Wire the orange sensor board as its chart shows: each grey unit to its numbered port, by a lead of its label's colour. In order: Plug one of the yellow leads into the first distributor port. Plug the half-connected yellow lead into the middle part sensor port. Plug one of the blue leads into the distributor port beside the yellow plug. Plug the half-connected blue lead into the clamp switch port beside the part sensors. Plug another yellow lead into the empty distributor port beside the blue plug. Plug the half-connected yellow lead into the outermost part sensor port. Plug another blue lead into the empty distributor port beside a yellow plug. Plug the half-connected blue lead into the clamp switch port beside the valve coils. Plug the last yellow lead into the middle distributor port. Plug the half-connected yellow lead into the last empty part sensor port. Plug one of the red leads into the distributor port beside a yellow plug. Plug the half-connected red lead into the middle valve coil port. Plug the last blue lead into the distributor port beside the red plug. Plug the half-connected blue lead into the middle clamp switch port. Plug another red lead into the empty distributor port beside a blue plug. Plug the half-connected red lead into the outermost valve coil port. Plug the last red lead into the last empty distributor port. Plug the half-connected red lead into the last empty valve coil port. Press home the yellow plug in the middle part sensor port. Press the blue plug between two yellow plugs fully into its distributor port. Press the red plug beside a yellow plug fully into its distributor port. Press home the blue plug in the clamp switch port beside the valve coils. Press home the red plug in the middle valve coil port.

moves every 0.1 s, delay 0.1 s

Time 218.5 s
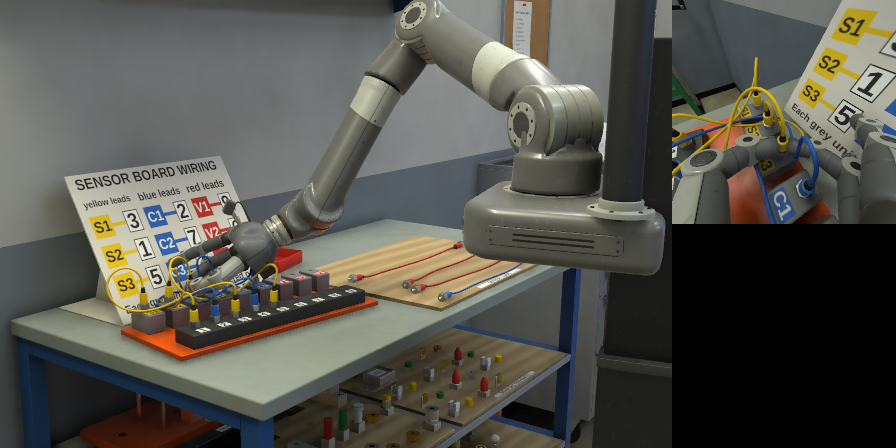C511 R435605637416549479475500597007t500483657i530595677m500513661r470595676e545489668

hold
hold
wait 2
R501504501
R500505501
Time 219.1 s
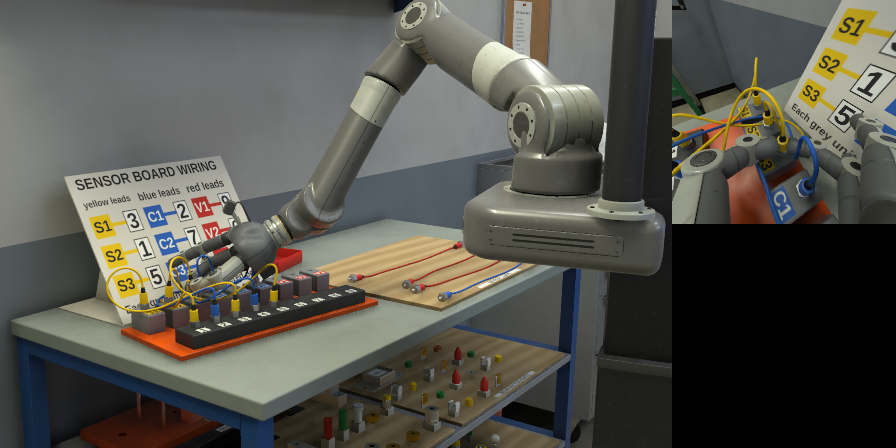C511 R435605637416549479475500597006t500483657i530595677m500512661r470595676e546489668

R501506501
R501508501
R500510501e499508503
R500511501e498509503
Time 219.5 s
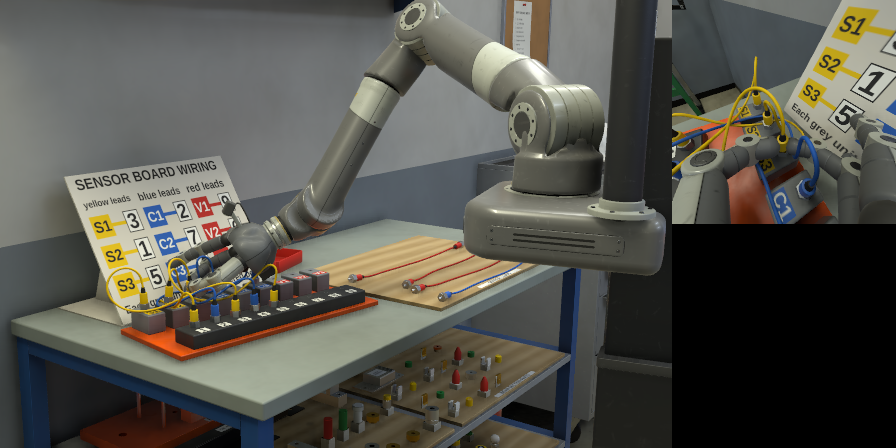C511 R435606637416549479475500597006t500483657i530595677m500513661r470595676e545489668

R500511501e498509503
R499513501e496510502
Re497509502
hold
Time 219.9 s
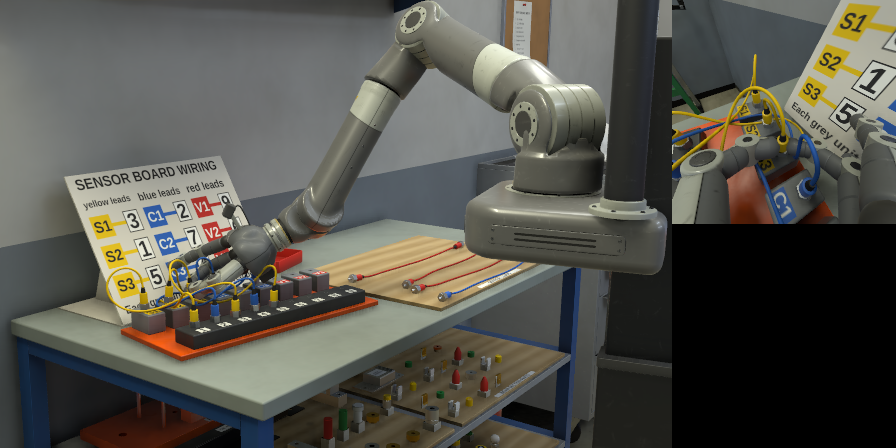C511 R435607637415549479475500597007t500483657i530595677m500513660r470595676e545491669

hold
R500508501
R500504500
R500501500
R500499500
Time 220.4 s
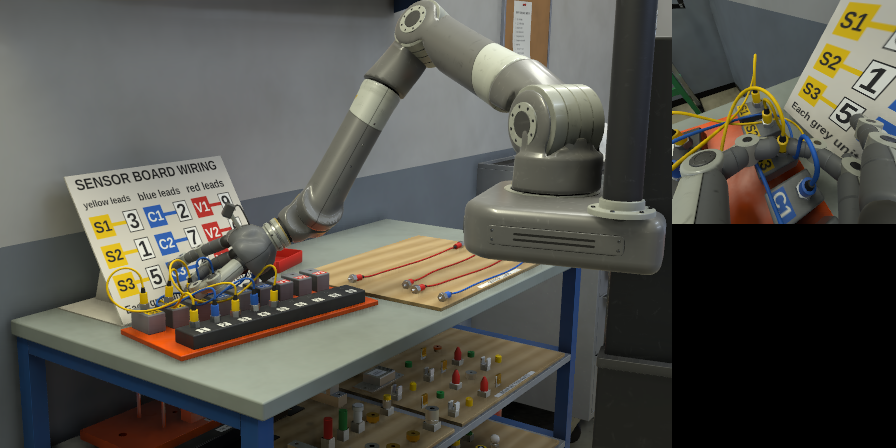C511 R435607637416550479475500597007t500483657i530595677m500512660r470595676e545490668

hold
Rt500508497m500485492r500499500
Rt500505498i500499500m500490495
Rt500504498m500491495
Ri500500499
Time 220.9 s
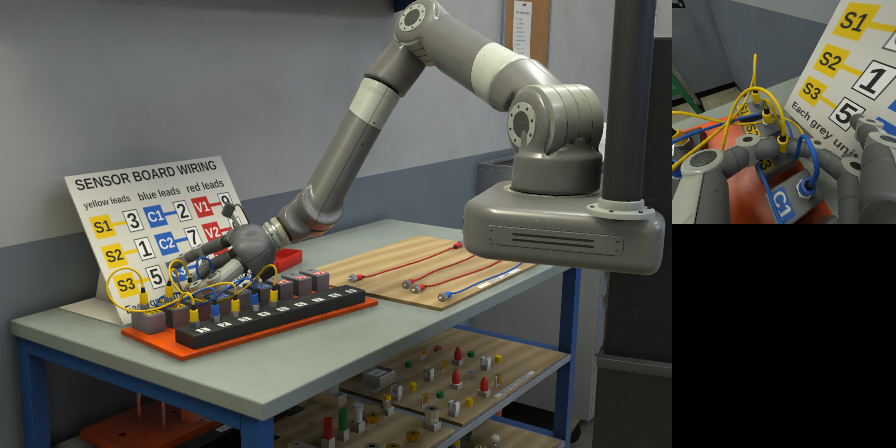C511 R435607637416550478475500597007t500483657i530594677m500512661r470594676e545490668

Rt500502499i500509496m500496497r500508496
Rt500497500i500517491m500504498r500517491
Rt500493501i500523487m500509499r500522487
Rt500493501i500519487m500509499r500518489
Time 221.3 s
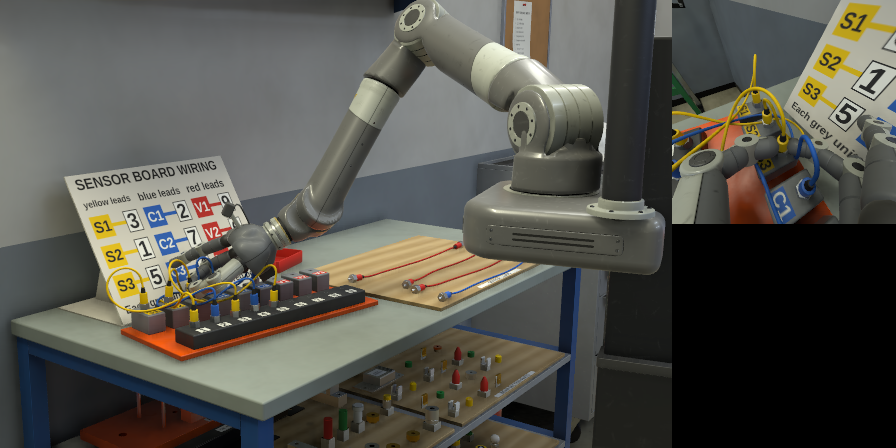C511 R435606637416550479475500597011t500481657i530606671m500515660r470605670e545490668

R500500500i500514489m500509500r500513491
Ri500505496r500510492
Rt500499500i500503497m500504501r500507494
R501499500i500505496r500505495
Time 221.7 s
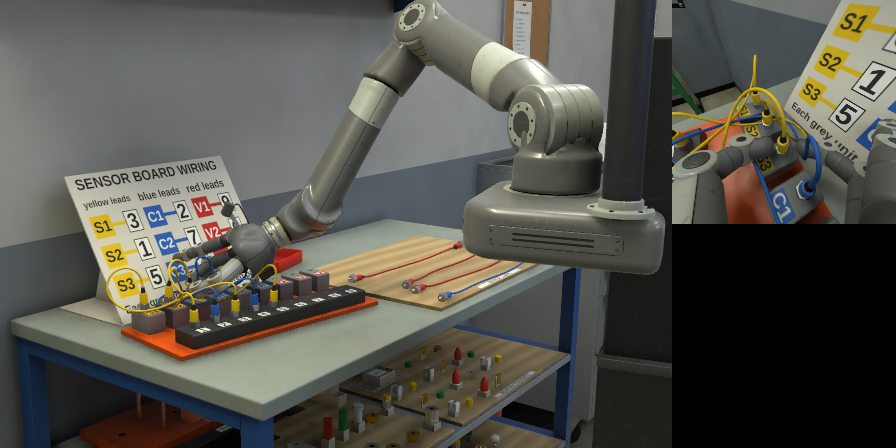C511 R434606637416550479475500597026t500475658i530621661m500524660r470623658e545490668

R503491501500500501500i500504496m500501501r500503497
R505482502499500502500m500499500r500501499e514492503
R506474503499499504500m500498500r500502498e521490505
R506470504499497505500m500497500e524491506
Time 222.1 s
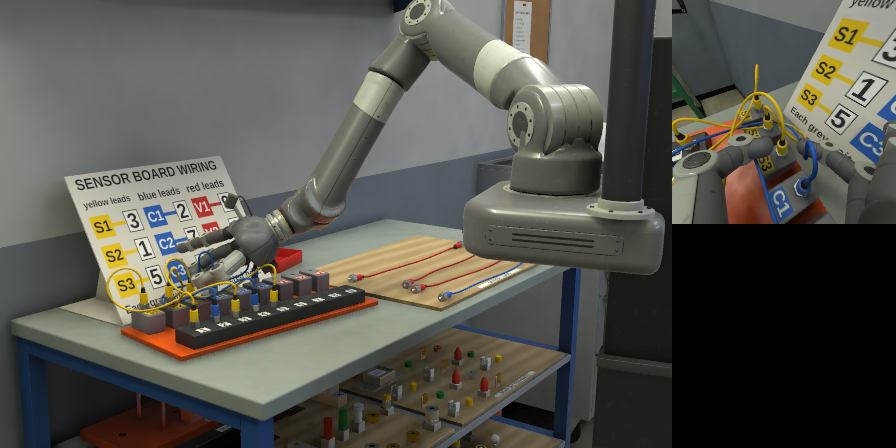C511 R436601638415548478475500597027t500475658i530624657m500525660r470625657e548487668

R502469507498494506500e529498511
R498469511497492506500r500501499e529504513
R498471514498490505500e516495503
R501473511500488501500e498476486
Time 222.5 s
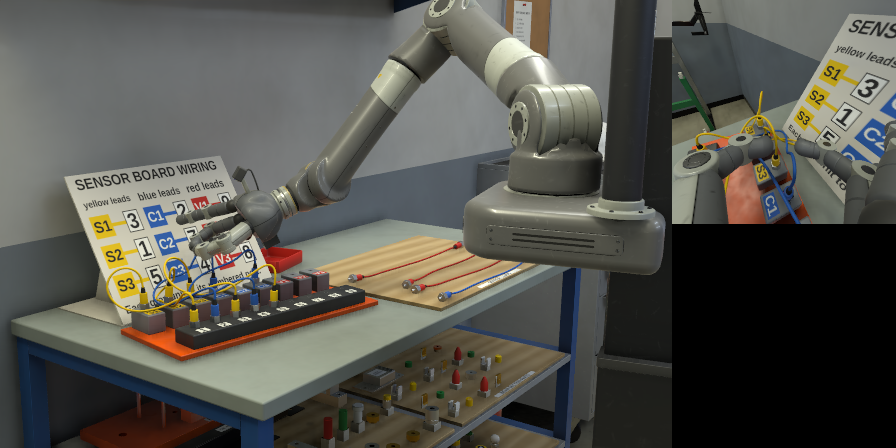C511 R436587641414540470467500594025t500475658i530625657m500523660r470624658e559485672

R503475506502487497500e486465474
R503475505502486495500e481465470
R504472508504488492500
R505467512508490486500
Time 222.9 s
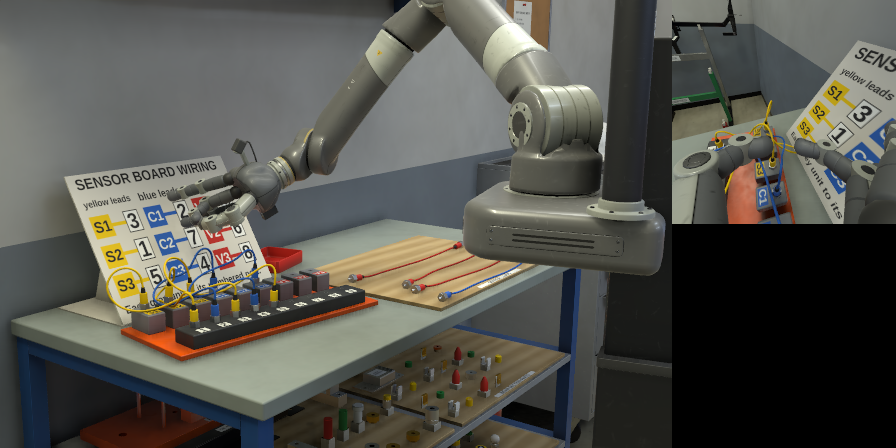C511 R438576644423545455449500586025t500475658i530625657m500523660r470624658e555472663

R505464515512494481500
R502468518513502479500
R500474521513510478500
R503480524512517479500
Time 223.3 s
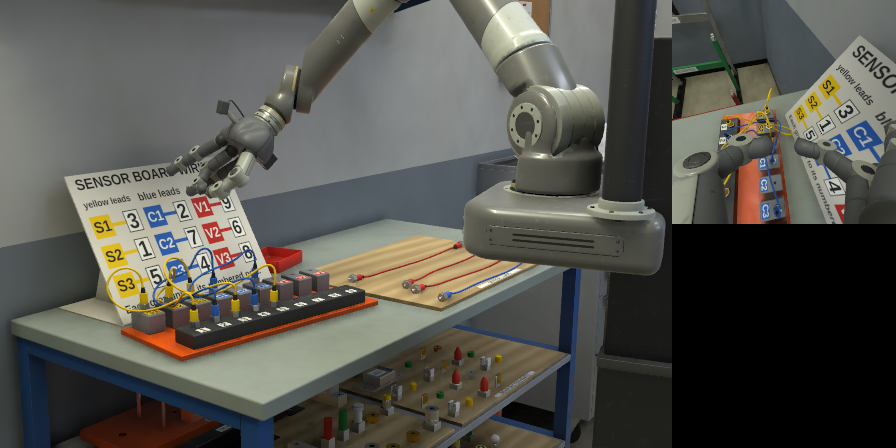C511 R441563652440571463448501585025t500475658i530625657m500523660r470624658e549454642

R510486526510523481500
R517492529508527483500
R524498531505532486500
R530503532503536488500
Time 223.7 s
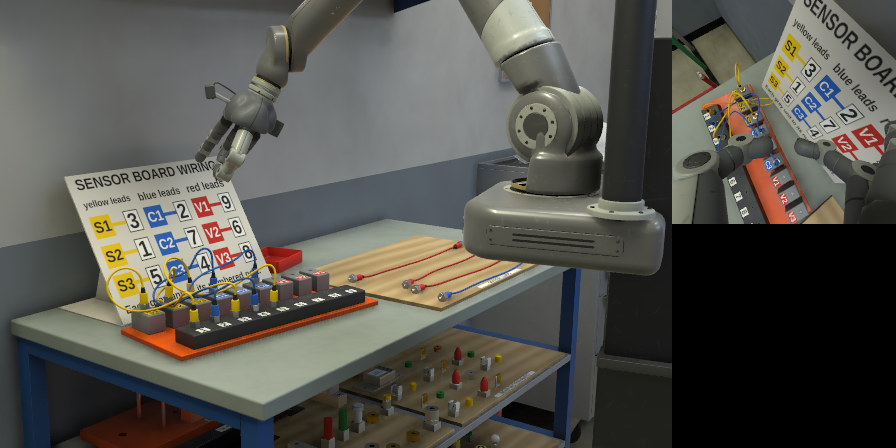C511 R447558664454589491482500598025t500475658i530625657m500523660r470624658e545445622

R535508532501539489500
R537513531499541490500
R538517530498542490500
R537519528497542491500
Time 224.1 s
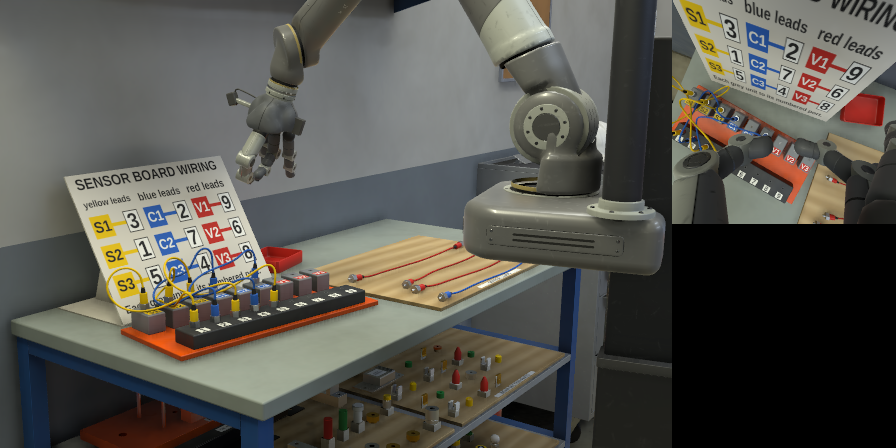C511 R463562679470595513540500591025t500475658i530625657m500523660r470624658e542443612

R536521524495542492500e476513496
R536524521494542492500e475517502
R535526520493542493500e473521505
R533528517492542495500
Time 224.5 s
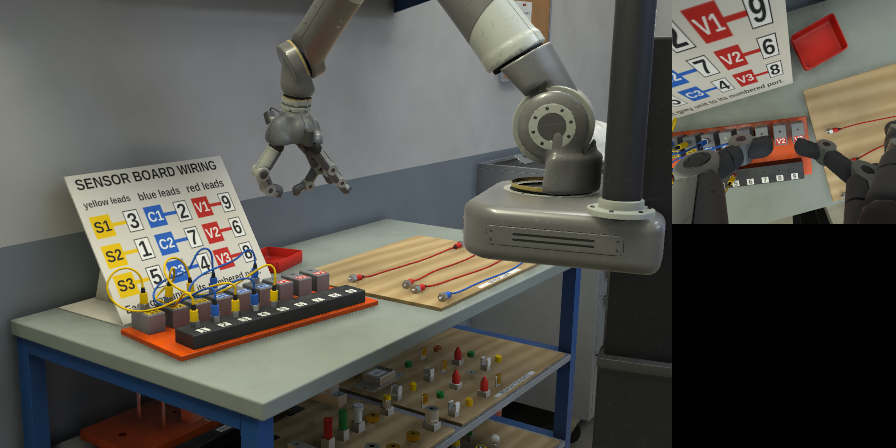C511 R479572689492598516587499549025t500475658i530625657m500523660r470624658e533448610

R533529516491541497500
R534530515491541498500
R533529515491542500500
R532529514490541502500
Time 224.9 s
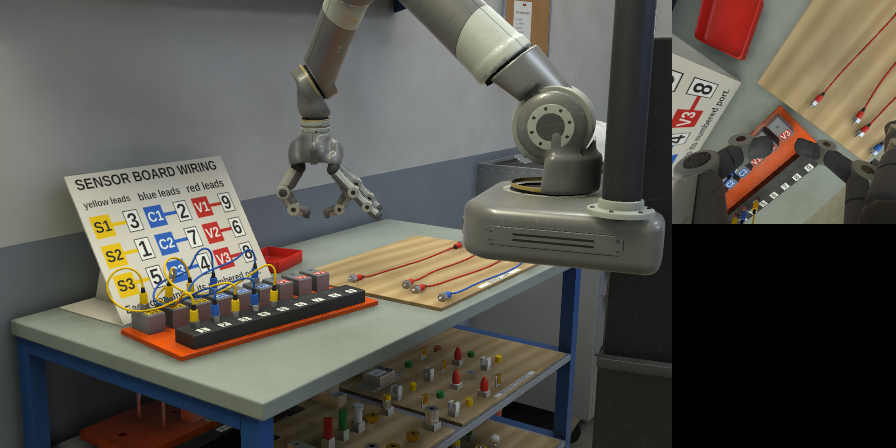C511 R494585696502600503599498487025t500475658i530625657m500523660r470624658e523458617

R532529514491540504500
R532528514492540505500
R529524512494535505500
R524520510495529505500
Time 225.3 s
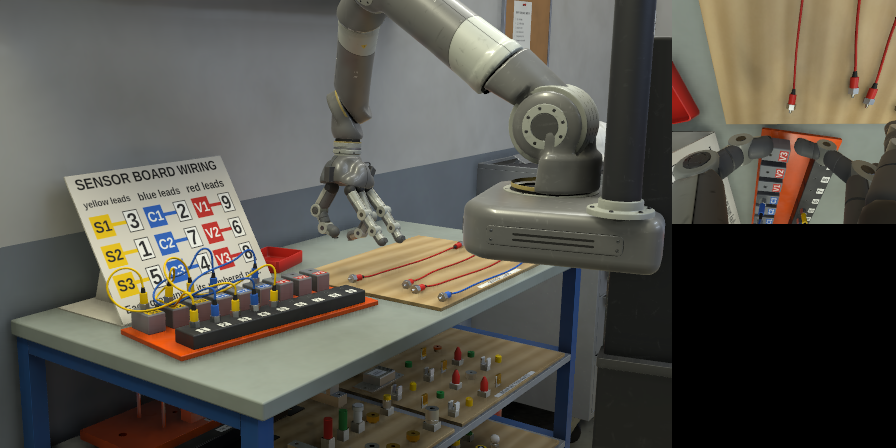C511 R508597702494599490573498432025t500475658i530625657m500523660r470624658e521467629

R516514507497520504500
R509508504499511502500
R505504502500506501500
R503503501500504501500
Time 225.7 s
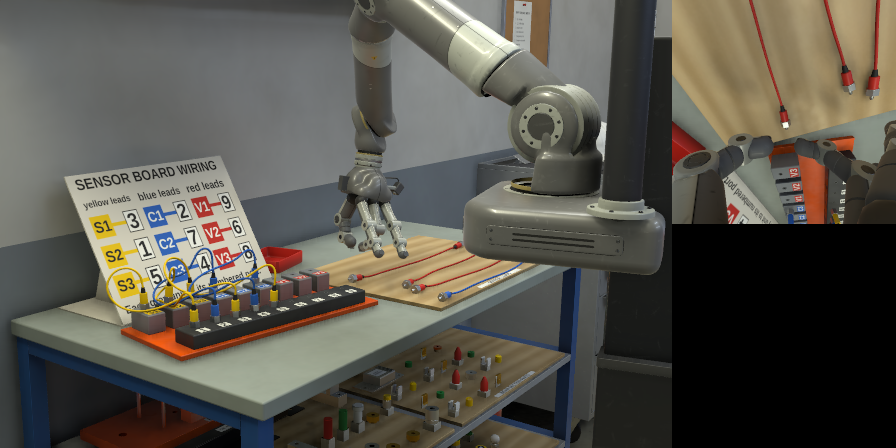C511 R514603704487599489552497415025t500475658i530625657m500523660r470624658e523471636

hold
hold
hold
R501507500499501501500
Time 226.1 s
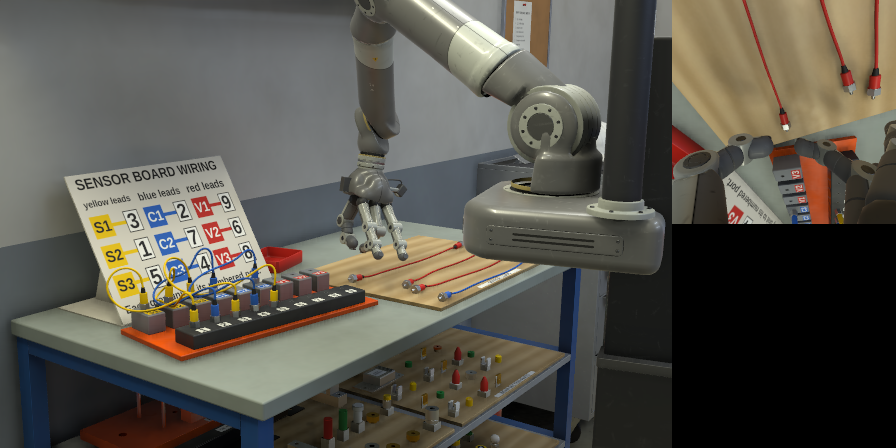C511 R514603705486598489550498413025t500475658i530625657m500523660r470624658e523471637

R502514500498501503500
R502521500497501505500
R501523500497502505500
R501523500498501503500
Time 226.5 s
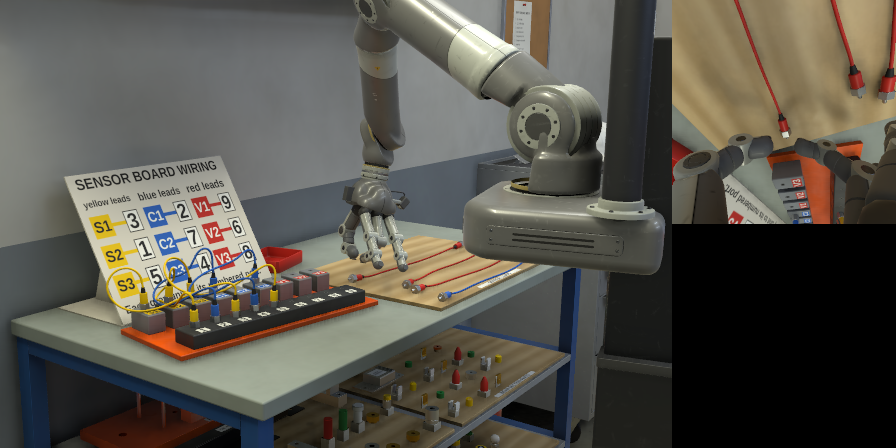C511 R515610704481597486549497413025t500475658i530625657m500523660r470624658e524474642

R500519500500500502500
R500515499
R501512499
R501510500
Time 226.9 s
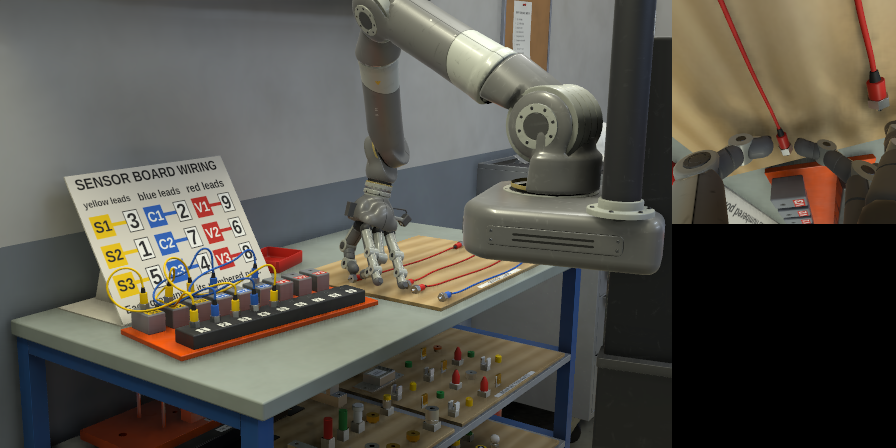C511 R515618704478597485548498412025t500475658i530625657m500523660r470624658e524479646

R500507500
Ri500500501
R500503500i500499501
Ri500499501
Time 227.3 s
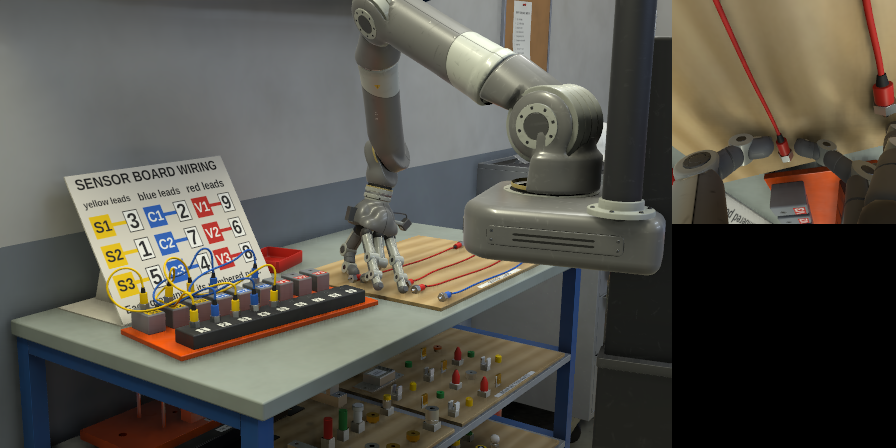C511 R515620704478597486548498412024t500476657i530626656m500523660r470624658e524481647

Ri500498502
Ri500497503
Rt500504501i500500499m500495500r500501499
hold
R500503499m500495500
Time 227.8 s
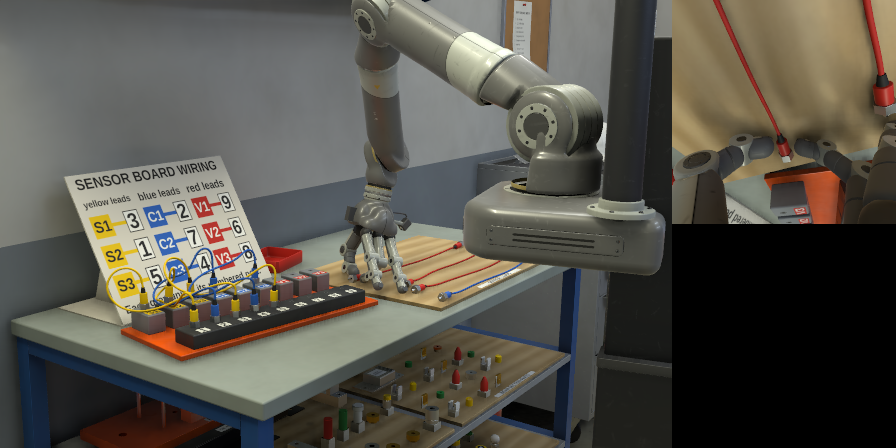C511 R515620705479597486548498412022t500476657i530625657m500522660r470624658e524481647

Rt500503501m500495501
Ri500500501
Rt500503500m500495500
Rt500499500m500499499
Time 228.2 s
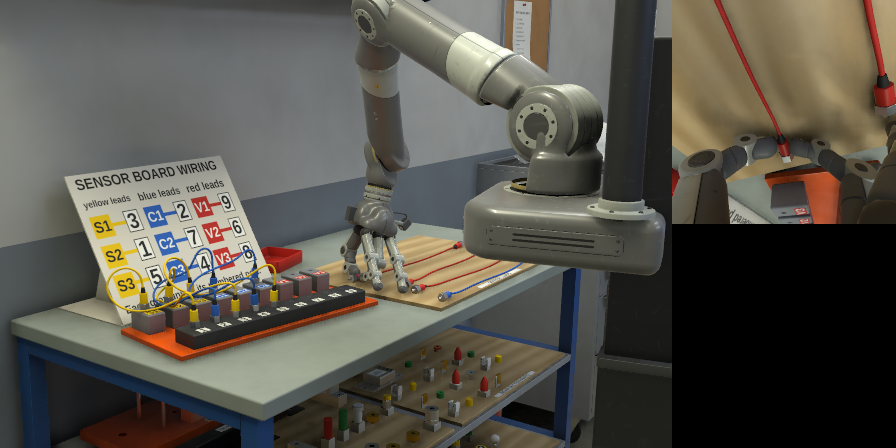C511 R515620705478597486548498412012t500480657i530626656m500516660r470623659e524481647

Rt500502499i500496503m500494497r500499500
Rt500505497i500493506m500489494r500496504
Rt500507497i500493506m500486493r500493506
R500501499t500507497i500493506m500489494r500493506
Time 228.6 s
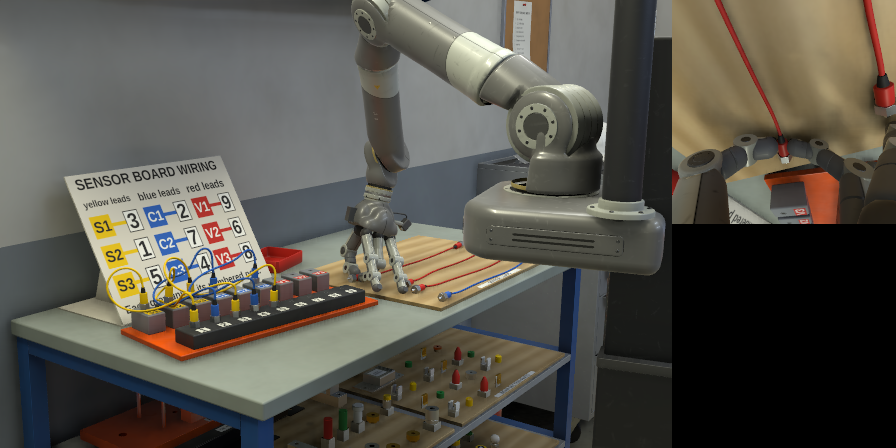C511 R515620704479597486548498412008t500481656i530625656m500513659r470619662e524481647

R500498500t500508497i500493506m500488494r500492506
R499495500t500509497i500493506r500494504
R499489500i500492506m500487494r500495504
R500484500t500507498i500492506m500489495r500495503
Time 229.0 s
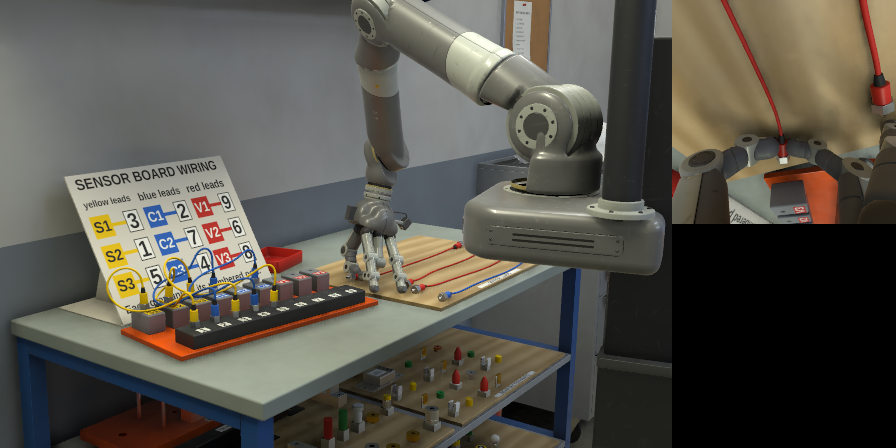C511 R515619704479597485548497412007t500482656i530621660m500512659r470611668e524481647

R501481500t500503499i500492506m500493497r500495503
R500482500i500492505m500494497
R499486500i500492505r500496502
R500491500i500492505
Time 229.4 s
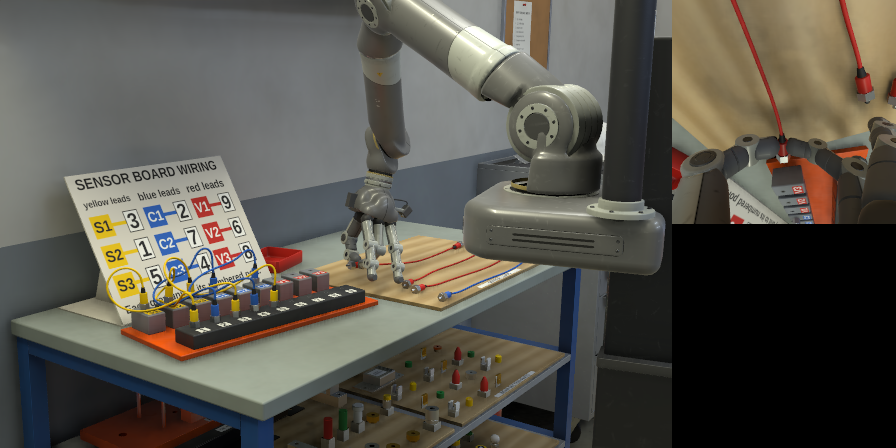C511 R515612704478597486548498412007t500482657i530611668m500513660r470605672e525475644

R500495500i500492505r500496502
Ri500492505r500496502
hold
hold
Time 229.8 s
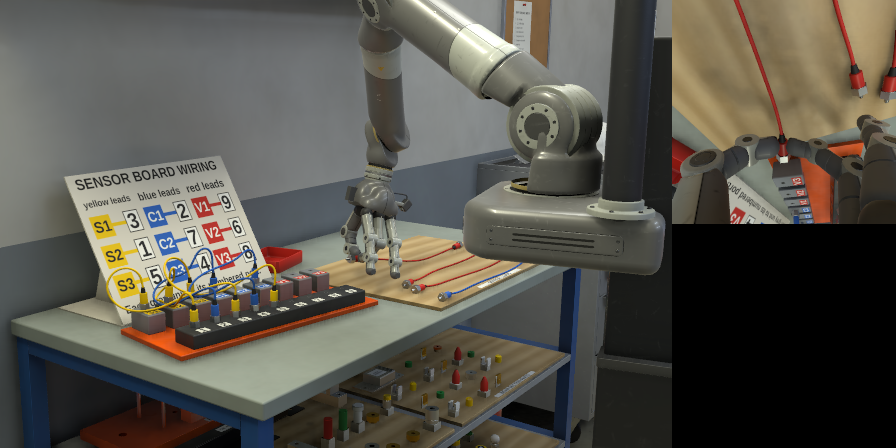C511 R515609704478597486548498412007t500482657i530601674m500513660r470601674e526474643

R503495500499493501500i500499500r500498501
R505489499499485502500
R508482499498475502500m500493496
R510477498498467503500t500505497i500498501m500491495r500498500
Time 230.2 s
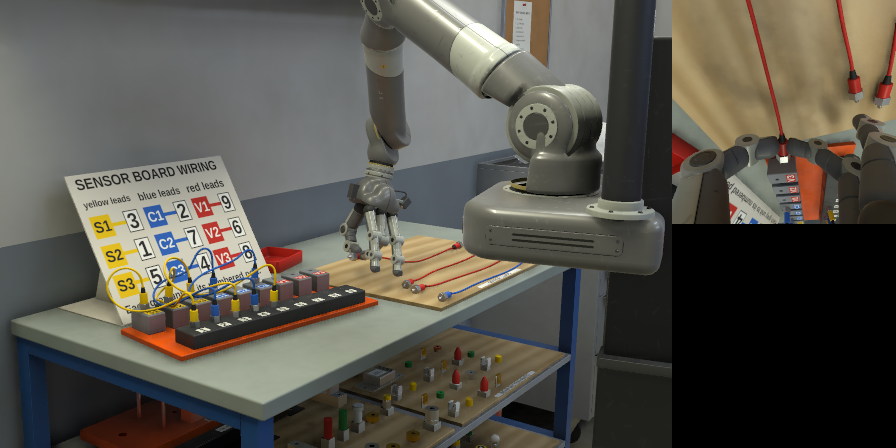C511 R516607704479596483557498418007t500482657i530598675m500513660r470598675e528473644

R512473498497461503500t500506497i500497501m500490494
R514471498496458503500m500488493r500498501
R514470498495457502500t500507496m500487492
R513470497494456501500t500508496m500486492
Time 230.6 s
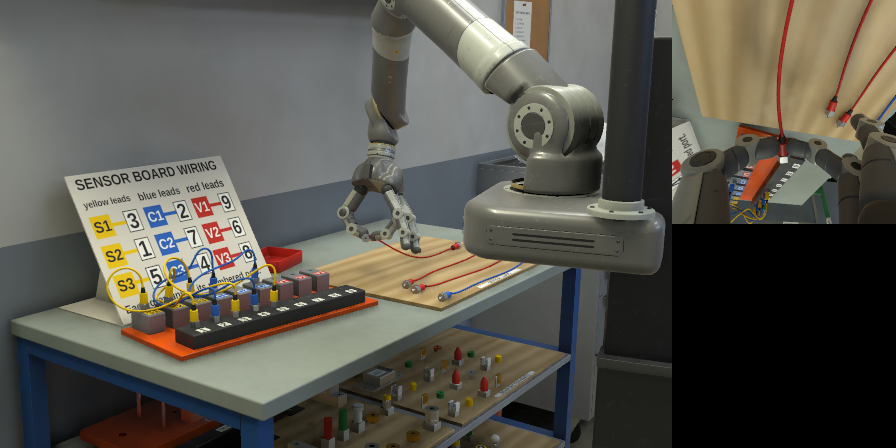C511 R522596703488595470593499462007t500483657i530595676m500512660r470596676e535468647

R513469497494456500500r500499500
R513469498494457499500t500509496m500485492
R512469498494456498500
R510470497494456497500
